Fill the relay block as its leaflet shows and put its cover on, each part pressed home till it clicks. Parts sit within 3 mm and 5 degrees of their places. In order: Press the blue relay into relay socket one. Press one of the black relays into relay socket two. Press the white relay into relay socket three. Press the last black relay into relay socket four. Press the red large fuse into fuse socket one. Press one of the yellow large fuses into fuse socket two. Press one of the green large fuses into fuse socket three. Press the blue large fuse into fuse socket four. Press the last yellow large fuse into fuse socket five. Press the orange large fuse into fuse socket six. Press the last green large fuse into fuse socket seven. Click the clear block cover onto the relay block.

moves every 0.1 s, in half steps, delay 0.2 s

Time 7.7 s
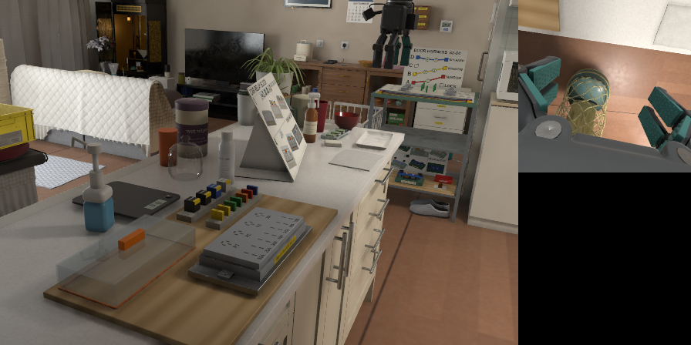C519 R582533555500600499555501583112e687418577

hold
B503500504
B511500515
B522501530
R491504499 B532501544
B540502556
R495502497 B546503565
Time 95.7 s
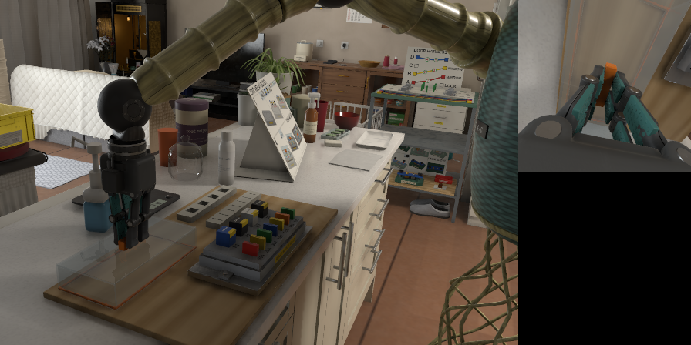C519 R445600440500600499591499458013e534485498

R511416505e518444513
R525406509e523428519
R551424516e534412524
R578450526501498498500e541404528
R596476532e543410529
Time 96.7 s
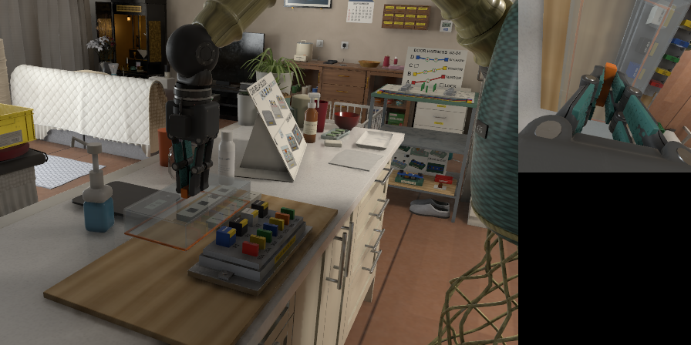C519 R476578451500600499591500459013e553446509

R602504534e545448514
R594512531e537458512
R564530522e514484500
R530544509e492510490
R509536501
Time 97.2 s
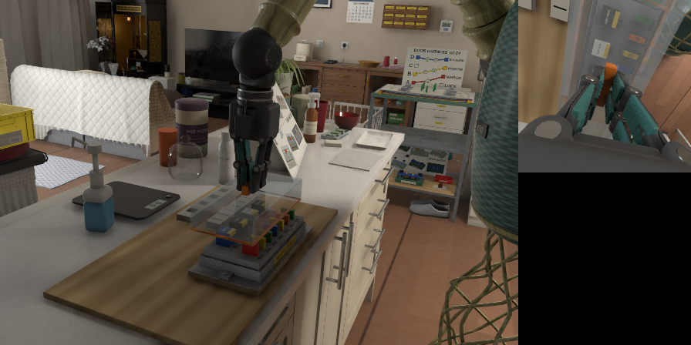C519 R500581459500600499591500459013e563434512

R500514500500500500500
R502498501
hold
hold
hold
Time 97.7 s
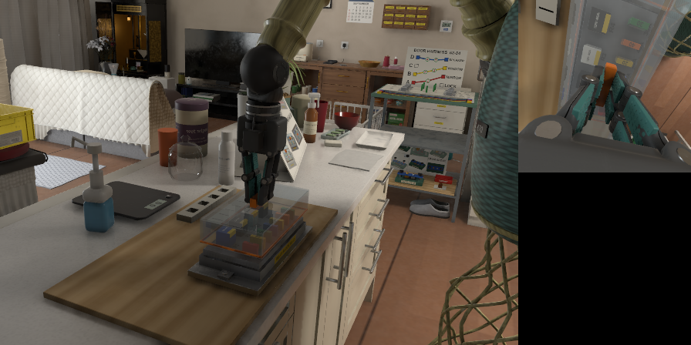C519 R502585459500600499591500458013e561436511

hold
R498498499
hold
hold
hold
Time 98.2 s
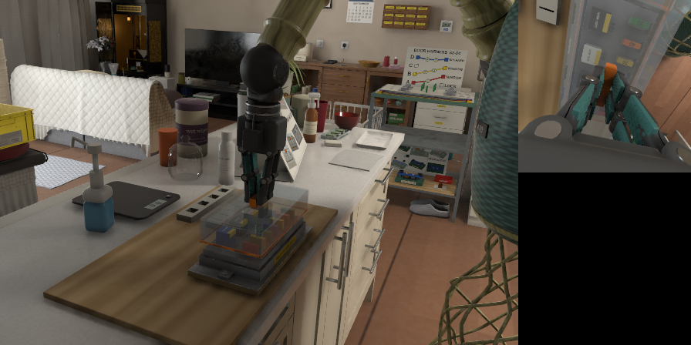C519 R501585459500600499591499459013e561436510

hold
R501510498
R501520498
R500520500
R500514500499500502500
R500514500
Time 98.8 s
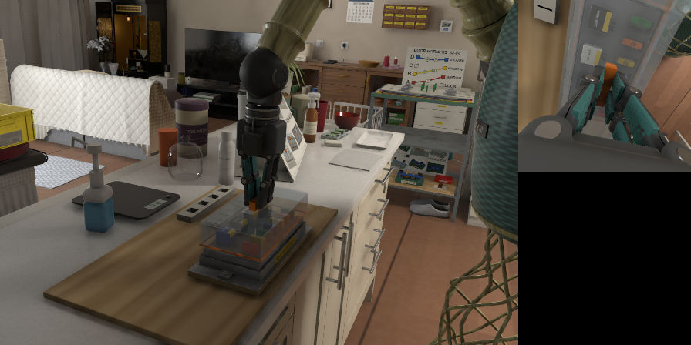C519 R501588459500600499591499459013e560438509

R501518498
R501520498
R500520500
R499526497
R499530497
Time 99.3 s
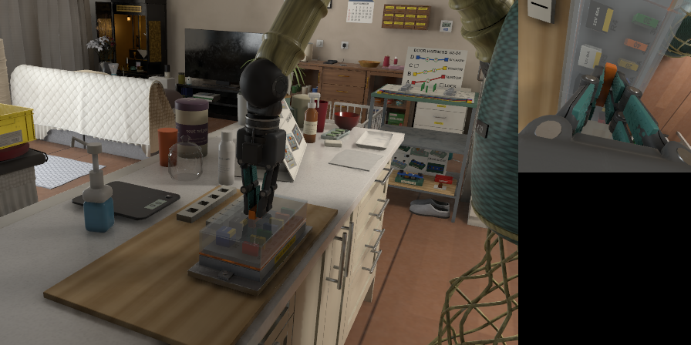C519 R501592459500600499591500459013e559439508

R499524497e491512499
R499512497e495506504
R500504500e500502504
R500496500e500498504
R499494497e500498504
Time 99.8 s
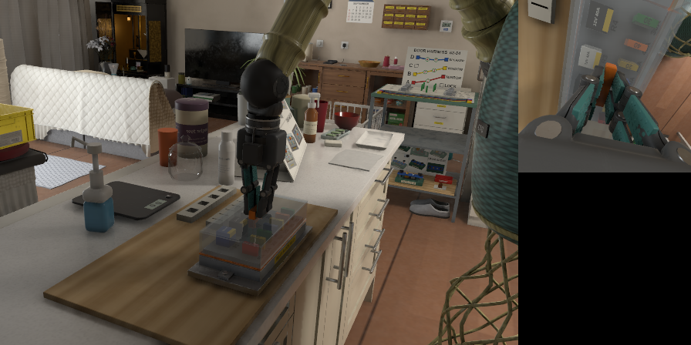C519 R501592459499600499591500459013e559439508

Re498498503
hold
hold
R499494497500500500526
hold
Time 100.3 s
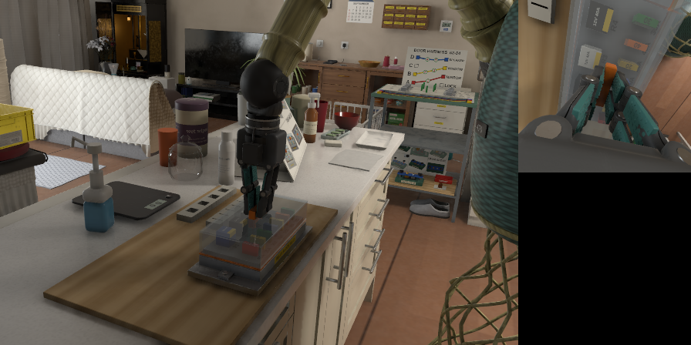C519 R501592459499600499591500459013e559439508

hold
hold
R499496502
R502470501
R503438499
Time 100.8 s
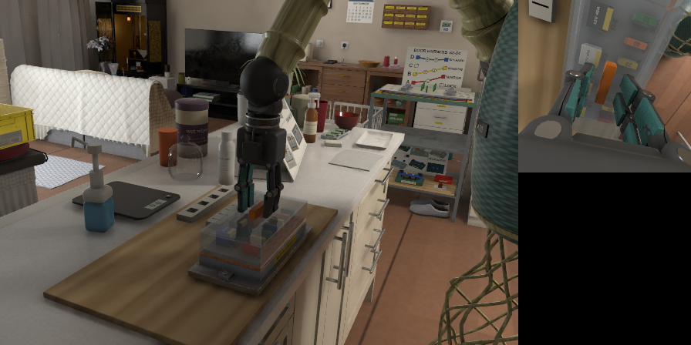C519 R501591459500600499591500459040e559438508

R503410499e539456532
R502398501e542454538
R499408502e539460532
R500428500e528470523
R499460497
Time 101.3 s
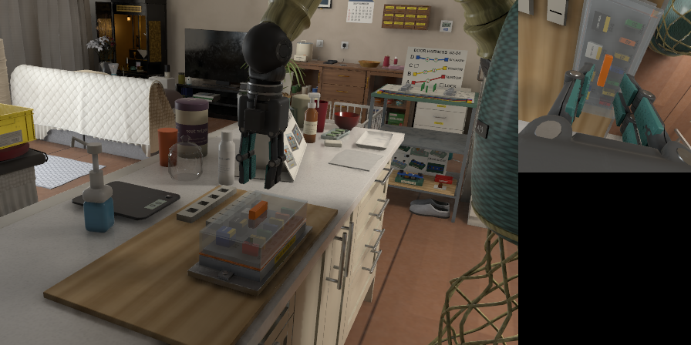C519 R501571459499600499591501459040e569427515

hold
R500502500
hold
hold
hold
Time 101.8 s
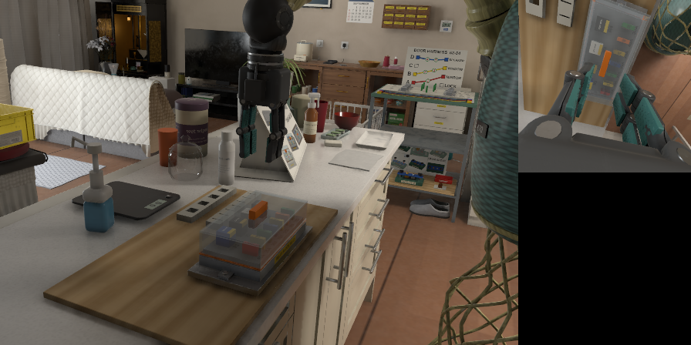C519 R501564459500600499591500459040e571425517

hold
R502498501
hold
hold
hold
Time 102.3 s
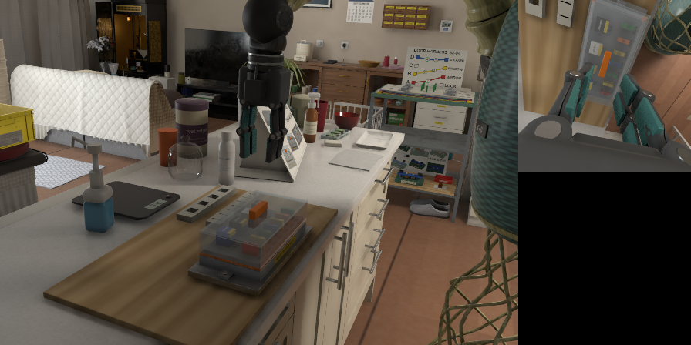C519 R501563459500600499591500459040e572425517

hold
hold
hold
hold
hold
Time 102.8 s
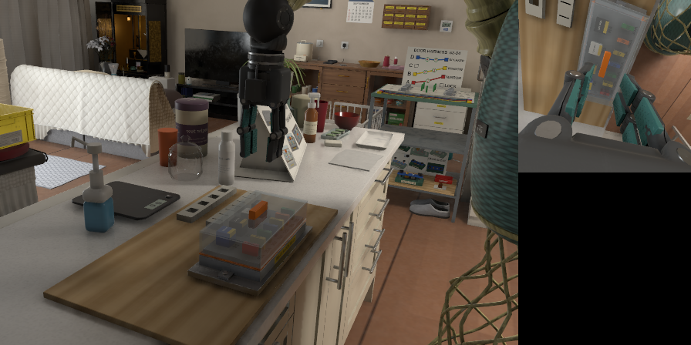C519 R502563459500600499591500459040e572425517

hold
hold
hold
hold
hold
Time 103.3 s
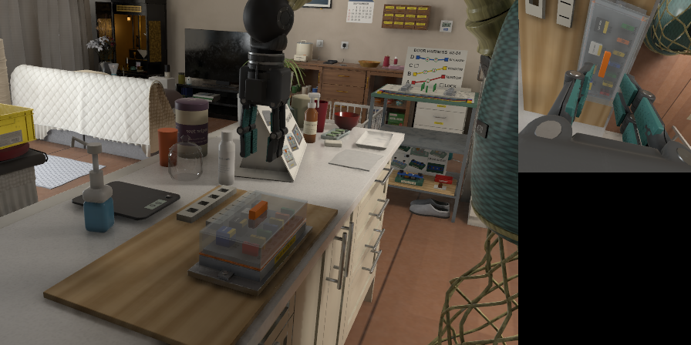C519 R502563459500600499591500459040e572425517

done
